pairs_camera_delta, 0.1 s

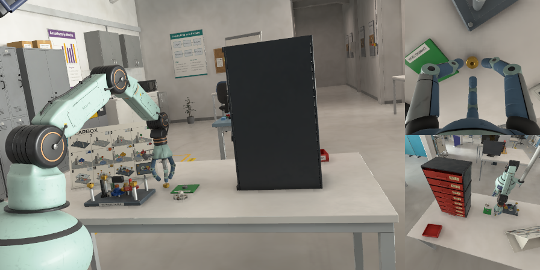R -164 186 1639, 11 98 15, -27 -12 96, 39, tips 0 -28 146, 24 14 147, -24 14 147. Base. Camera 472, -12 -98 -16

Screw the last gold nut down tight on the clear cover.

position x=+1 y=+5 z=+1 rotation rx=+0.2 ry=-2.0 rz=-0.6 grip=-1 thumb thumb_x=+0 thumb_y=+0 thumb_z=+0 index index_x=+0 index_y=+0 index_z=+0 middle middle_x=-1 middle_y=+1 middle_z=+0 | base forward=+0 left=+0 turn_left=+0.0
